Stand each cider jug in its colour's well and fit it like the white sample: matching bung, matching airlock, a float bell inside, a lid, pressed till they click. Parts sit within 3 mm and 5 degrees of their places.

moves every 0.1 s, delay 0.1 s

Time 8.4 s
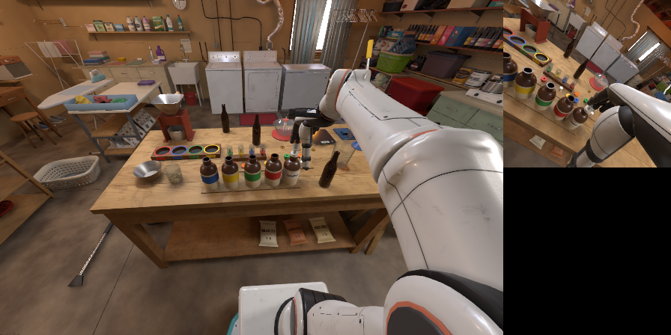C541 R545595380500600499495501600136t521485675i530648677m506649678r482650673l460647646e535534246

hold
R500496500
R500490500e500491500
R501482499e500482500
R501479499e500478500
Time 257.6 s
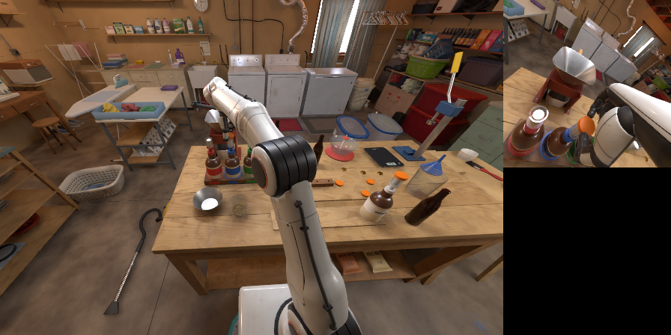C541 R472615438501600501521499598023t525535655i524595656m509564589r486561580l469559572e514552310

R501507499t500509497i501491497m500499501l500500501
R502507499t501517495i503484494m500499502r500499502l501500502
R501506499t502525491i504477489r500500501
R501506499t502526491l501500500
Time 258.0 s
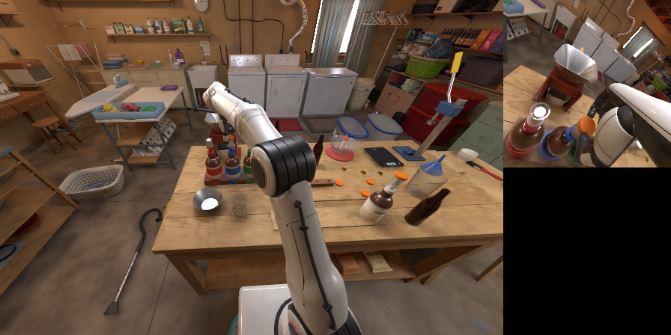C541 R472618438502600501521498598022t524535655i524594655m509563591r486560581l469559574e514552310

R501508498500500500500i504477490m500501499r500501498l500500499
R501510498
R501506498
R501506498
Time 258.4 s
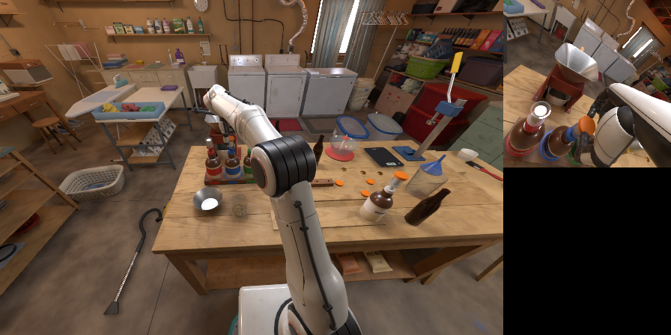C541 R472620438502600502521498598021t524536654i524594656m509564590r486561580l469559573e514552310

hold
hold
R501503498t501513496i502487495
R501500499t501500500i500499500
R501499499t500499500i500501500
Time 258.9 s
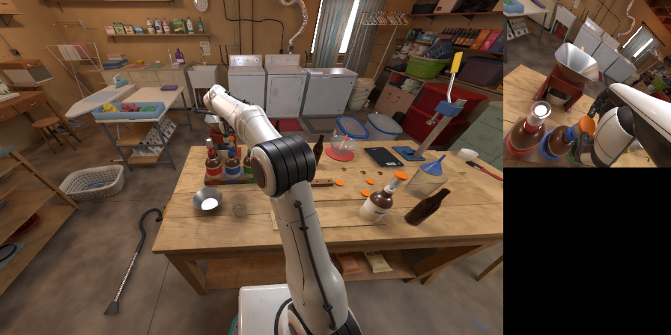C541 R472620438502600501521499598022t524536654i524595656m509564590r486561580l469559573e514552310

R502497498t500498500i500501500
R502496498i500501500
R502493499t500498500i500502499
R502482499t497494507i498508504m500498506r500497504l501498503
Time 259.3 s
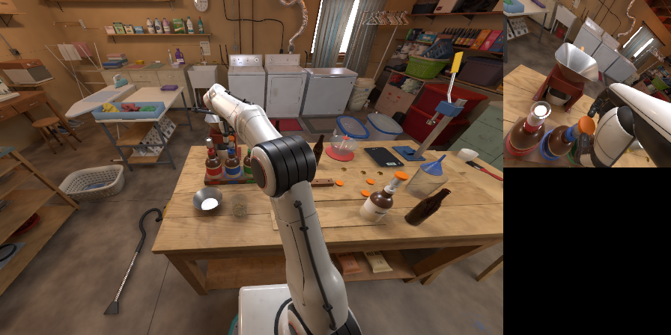C541 R472619438502600501521499598026t524534654i524597656m509564590r486561580l469559573e514552310

R505469498t499499501i499503501m500499508r500496505l501497504
R514463497t499499501i499503501m500500508r500498509l501498507
R523466496t501501498i500500499m500500508r500499507
R533477495m500499507r500500506l500500503
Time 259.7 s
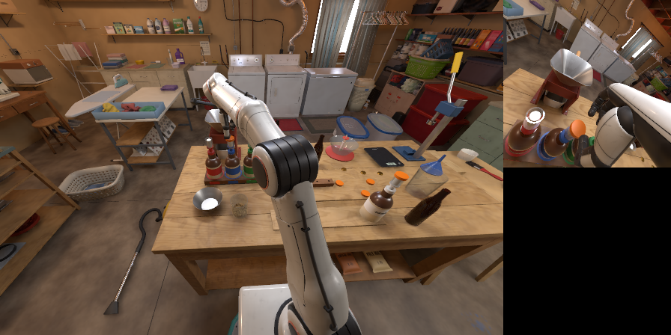C541 R476607437502600501521498598030t523531657i523602658m509563599r486558588l469556579e517550308

R541488495l500500502
R549499495500499500500r500500503l500500502
R552506494m500500501l501500502
R554511493r500500502l501500502
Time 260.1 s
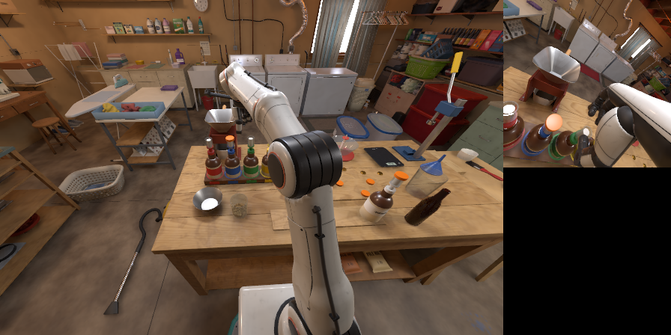C541 R494603436502600501520498598030t523531656i523602658m509562605r486557593l469556582e525544302

R555513493l501500502
R554513493
R553512493500500500500l500499501
R554513493
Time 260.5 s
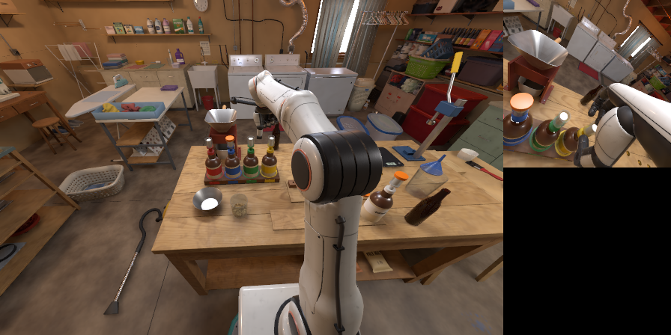C541 R517609433501600501519499598030t523531656i523602658m509562605r486557594l470556584e532540296

R554513493
R554513493
R554512494500500500500
R553513494
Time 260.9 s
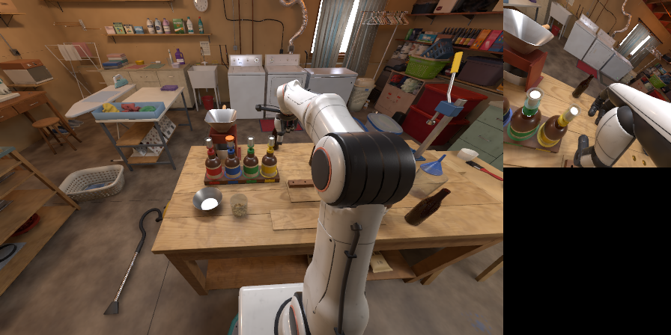C541 R540615431501600501519499598030t523531656i523602658m509562605r486557594l470555584e538539293

R554514493
R553513493
R553512493500500499500
R554513493
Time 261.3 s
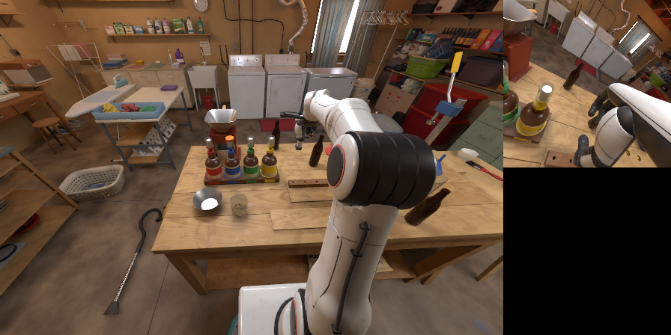C541 R563621429500600501519499598030t523531656i523602658m509562605r486557594l470555584e544540294

R554513493
R553513493500500500500
R553513493
R553513494
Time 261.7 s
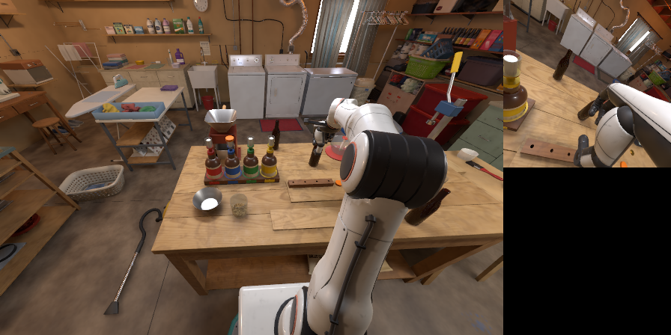C541 R586627426500600500518500598030t523531656i523602658m509562605r486557594l470555584e551542297

R553513493
R551516493
R549520493
R546527494501499499500
